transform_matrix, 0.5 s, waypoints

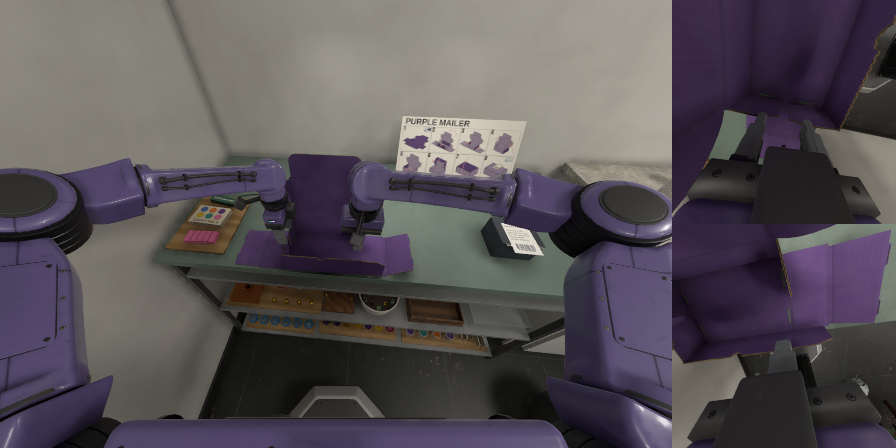R 480 -57 974, 2 4 -100, -7 -100 -4, 0. L 549 154 938, 3 -1 -100, -100 7 -3, 49. Base. Head 0 49. Camera 123 0 1457, 66 0 -75, 0 -100 0
right matrix: 0.997 -0.072 0.020 0.480 -0.073 -0.996 0.043 -0.057 0.017 -0.045 -0.999 0.974; gripper: 0.000
left matrix: -0.069 -0.997 0.026 0.549 -0.998 0.069 -0.009 0.154 0.007 -0.026 -1.000 0.938; gripper: 0.049
base: 0.000 0.000 0.000
head: 0.001 0.850

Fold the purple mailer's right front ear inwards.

right matrix: 0.997 -0.073 0.017 0.422 -0.074 -0.988 0.134 -0.123 0.007 -0.135 -0.991 0.917
left matrix: -0.070 -0.998 0.009 0.551 -0.998 0.070 -0.003 0.155 0.003 -0.009 -1.000 0.924; gripper: 0.051
